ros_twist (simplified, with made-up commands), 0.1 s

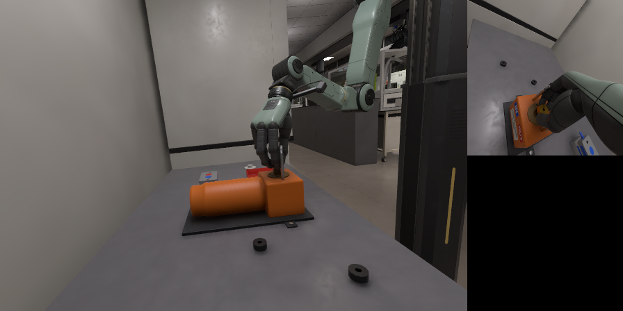R 430 428 134, 0 0 -100, 42 91 0, 19, tips 20 38 148, 31 76 150, 8 74 149, -14 52 68. Camera 391 964 260, 27 -94 -19, -96 -26 -10

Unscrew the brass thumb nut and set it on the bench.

twist: {linear: {x: 0.000, y: 0.000, z: 0.000}, angular: {x: 0.00, y: 0.00, z: 0.00}}
gripper: {position: 0.004}
thumb: {thumb_x: 0.000, thumb_y: 0.000, thumb_z: 0.000}
index: {index_x: 0.000, index_y: 0.000, index_z: 0.000}
middle: {middle_x: 0.000, middle_y: 0.000, middle_z: 0.000}
ring: {ring_x: 0.000, ring_y: 0.000, ring_z: 0.000}
